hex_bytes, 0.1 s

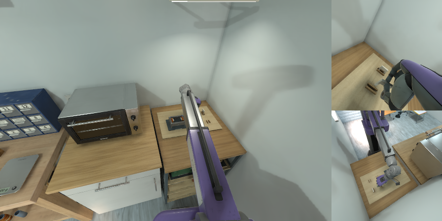R 246 678 814, 0 100 0, 98 0 19, 0, tips 17 39 103, 20 54 102, 7 33 78, -8 29 70, -16 30 61. Base. Camera 787, 0 66 75, 100 0 0

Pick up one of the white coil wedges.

7B36FF7B180B7F5816FFF8008008008008008007FE7FD7F18017FC7F38028007EF800800800
